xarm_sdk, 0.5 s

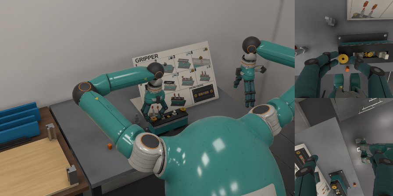R 336 -313 188, -1 0 -100, -98 18 1, 126, tips 0 -75 146, 12 74 147, -12 74 147. L 428 64 102, 0 0 -100, 1 -100 0, 27, tips 0 23 145, 12 -21 146, -12 -21 147. Base. Camera -696 543 1060, 76 -30 -57, -37 -93 0
right.set_servo_cartesian([336.4, -313.5, 187.6, 179.7, -0.1, -100.1])
right.set_gripper_position(850)
right.move_thumb(0.0, -74.9, 145.6)
right.move_index(11.5, 73.7, 146.7)
right.move_middle(-11.5, 73.6, 146.7)
left.set_servo_cartesian([428.2, 63.7, 101.7, -179.9, -0.3, 0.5])
left.set_gripper_position(180)
left.move_thumb(0.0, 22.6, 144.9)
left.move_index(11.5, -21.1, 146.2)
left.move_middle(-11.5, -21.3, 146.5)
base.move(0.0, 0.0, 0.0)

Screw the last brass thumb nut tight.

right.set_servo_cartesian([336.5, -313.3, 187.6, 179.7, -0.1, -100.1])
right.move_index(11.5, 73.6, 146.8)
left.set_servo_cartesian([428.8, 64.6, 101.3, -179.8, -0.2, 65.3])
left.set_gripper_position(181)
left.move_thumb(0.0, 22.7, 144.9)
left.move_index(11.5, -20.4, 146.1)
left.move_middle(-11.5, -21.4, 146.5)
base.move(0.1, 0.1, 0.0)
